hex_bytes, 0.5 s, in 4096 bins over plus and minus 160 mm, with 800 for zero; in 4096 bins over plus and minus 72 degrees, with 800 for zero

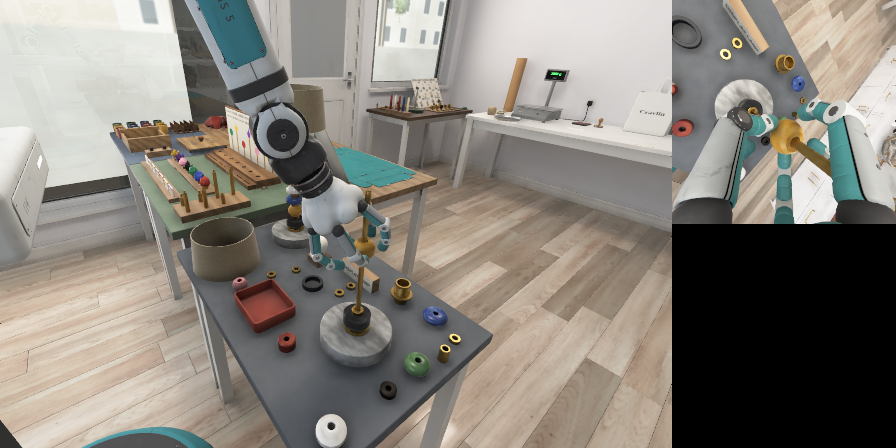R 54 303 475, 51 84 18, 56 -17 -81, 43, tips 0 -25 146, 37 -12 147, 23 31 147, -14 21 146, -44 -14 146. Base. Camera 528, 2 48 88, 100 -4 0

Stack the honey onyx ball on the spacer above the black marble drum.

5E275FB60801809802D1B800800800800800800800800800800800800800800800800800800
